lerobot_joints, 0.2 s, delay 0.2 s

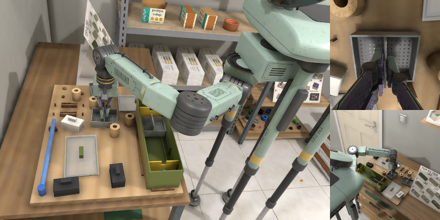R joints -48 103 88 108 -103 -87 34, 698 -57 70, 0 0 -100, -100 7 0, 3. Torso joints 605. Base. Camera 730 754 779, -24 -74 -63, -97 18 16
{"j1.pos": -48.0, "j2.pos": 102.7, "j3.pos": 88.5, "j4.pos": 107.9, "j5.pos": -102.6, "j6.pos": -87.4, "j7.pos": 34.4, "grip.pos": 3, "t1.pos": 605.1, "forward.pos": 0.0, "left.pos": 0.0, "turn_left.pos": 0.0}

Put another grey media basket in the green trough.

{"j1.pos": -50.1, "j2.pos": 107.2, "j3.pos": 82.0, "j4.pos": 106.7, "j5.pos": -109.2, "j6.pos": -92.4, "j7.pos": 35.5, "grip.pos": 0, "t1.pos": 604.7, "forward.pos": -0.2, "left.pos": 0.2, "turn_left.pos": 0.0}
